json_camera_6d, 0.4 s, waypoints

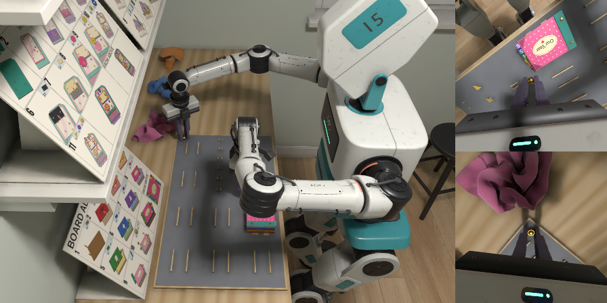R -171 -59 1525, -1 70 71, 86 -36 36, 17. L 51 113 1292, -1 70 71, -43 64 -64, 17. Base. Camera 1863, 1 -70 -71
{"right": {"position": [-0.171, -0.059, 1.525], "rotation": [-0.512, -0.615, 0.599, 0.859, -0.362, 0.363], "gripper": 0.017}, "left": {"position": [0.051, 0.113, 1.292], "rotation": [0.902, 0.315, -0.297, -0.432, 0.637, -0.638], "gripper": 0.017}, "base": [0.000, 0.000, 0.000]}

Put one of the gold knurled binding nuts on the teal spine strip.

{"right": {"position": [-0.171, -0.058, 1.525], "rotation": [-0.513, -0.615, 0.599, 0.858, -0.363, 0.363], "gripper": 0.008}, "left": {"position": [0.061, 0.150, 1.243], "rotation": [0.956, -0.205, 0.211, 0.294, 0.679, -0.673], "gripper": 0.008}, "base": [0.000, 0.000, 0.000]}
